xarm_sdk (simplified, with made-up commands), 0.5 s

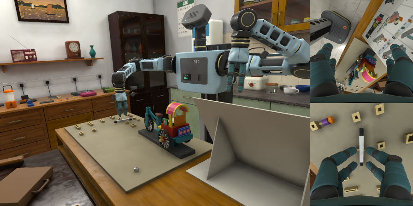R 413 -317 68, 0 0 -100, 28 96 0, 18, tips 19 -17 131, 19 17 131, -19 17 131, -19 -17 131. L 303 362 282, 4 -8 -100, 87 49 -1, 112, tips 19 66 131, 19 -66 131, -19 -66 131, -19 66 131. Base. Camera 976 752 404, -59 -77 -23, -78 62 -6
right.set_servo_cartesian([412.6, -317.4, 67.8, 180.0, 0.1, 163.5])
right.set_gripper_position(135)
right.move_thumb(18.6, -17.0, 130.7)
right.move_index(18.6, 16.8, 130.8)
right.move_middle(-18.6, 17.4, 130.8)
right.move_ring(-18.6, -16.9, 130.7)
left.set_servo_cartesian([302.9, 361.9, 282.3, -179.6, 5.0, 119.4])
left.set_gripper_position(850)
left.move_thumb(18.6, 65.9, 130.9)
left.move_index(18.6, -65.8, 131.3)
left.move_middle(-18.6, -66.1, 130.9)
left.move_ring(-18.6, 66.3, 131.3)
base.move(0.0, 0.0, 0.0)

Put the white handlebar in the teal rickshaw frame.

right.set_servo_cartesian([412.6, -317.3, 54.1, 180.0, 0.0, 163.0])
right.set_gripper_position(142)
right.move_thumb(18.6, -17.2, 130.8)
right.move_index(18.6, 17.9, 130.9)
right.move_middle(-18.6, 17.8, 130.9)
right.move_ring(-18.6, -17.3, 130.8)
left.set_servo_cartesian([302.8, 362.0, 282.2, -179.6, 5.0, 119.4])
left.move_thumb(18.6, 66.0, 130.8)
left.move_index(18.6, -65.9, 131.2)
left.move_middle(-18.6, -66.2, 130.7)
left.move_ring(-18.6, 66.4, 131.3)
base.move(0.1, -0.1, 0.0)
